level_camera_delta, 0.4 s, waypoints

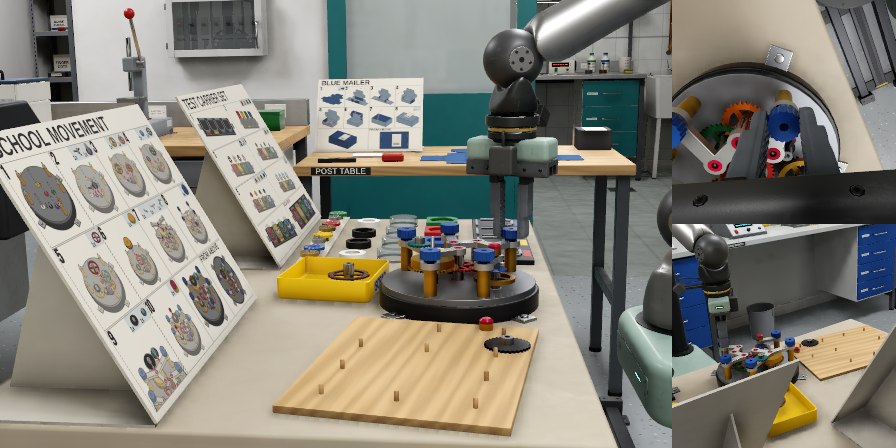R 230 247 1216, 0 100 0, 87 0 -50, 22. Base. Camera 337, 0 19 98, 100 2 0

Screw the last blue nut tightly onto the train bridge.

R500499499500436500512
